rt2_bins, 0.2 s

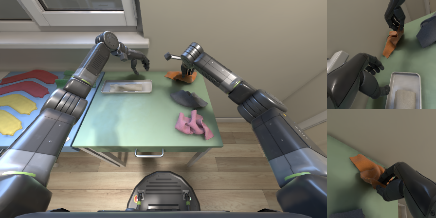R 684 -119 844, 3 -1 -100, 98 -17 3, 3, tips 18 42 122, 21 60 125, 5 60 124, -13 58 122, -28 59 110. L 693 124 874, 6 -9 -99, -57 81 -11, 45, tips 15 -17 124, 21 -77 125, 4 -77 125, -13 -78 122, -27 -80 109. Base. Head 0 48. Camera 132 0 1290, 57 0 -82, 0 -100 0

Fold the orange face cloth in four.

0 125 121 135 129 126 154 255 128 128 128 128 128 128 128 128 128 128 128 128 128 128 128 130 122 127 129 128 125 135 128 128 128 128 128 128 128 128 128 128 128 128 128 128 128 128 128 128 128 128
